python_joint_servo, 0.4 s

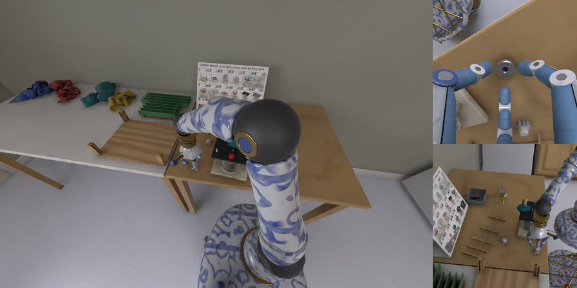R joints -39 22 8 107 -3 51 19, 363 307 40, 0 0 -100, 88 48 0, 38, tips 0 -27 146, 24 14 147, -23 13 147. Torso joints 405. Base. Camera 16 160 624, 63 7 -77, 11 -99 0
arm.servo_j([-0.676, 0.376, 0.137, 1.876, -0.057, 0.895, 0.334])
arm.gripper.move(0.038)
arm.move_thumb(0.000, -0.027, 0.146)
arm.move_index(0.024, 0.014, 0.147)
arm.move_middle(-0.023, 0.013, 0.147)
torso.move(0.405)
base.move(0.000, 0.000, 0.000)

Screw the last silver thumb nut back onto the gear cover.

arm.servo_j([-0.633, 0.389, 0.192, 1.886, -0.091, 0.873, 0.085])
arm.gripper.move(0.039)
arm.move_thumb(0.000, -0.027, 0.147)
arm.move_middle(-0.023, 0.014, 0.147)
